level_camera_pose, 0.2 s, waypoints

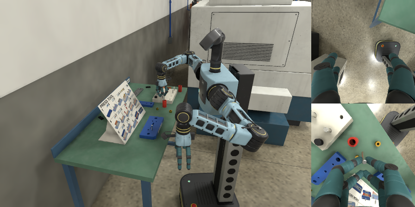R 29 735 1525, 1 100 0, 55 -1 -84, 3, tips 19 -7 130, 19 12 130, -19 5 130, -19 -4 130. L 99 657 732, 0 100 0, -2 0 100, 112, tips 19 66 131, 19 -66 131, -19 -66 131, -19 66 131. Base. Camera 1738, -1 47 88, 100 3 0
R507684631501600500555499416003t500500500i500500500m500500500r500500500 L525664433500600500498500600112t500500500i500500500m500500500r500500500 B500500500

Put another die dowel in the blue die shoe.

R501685614501600498549498413000t500524486i500463474m500466473r500533473
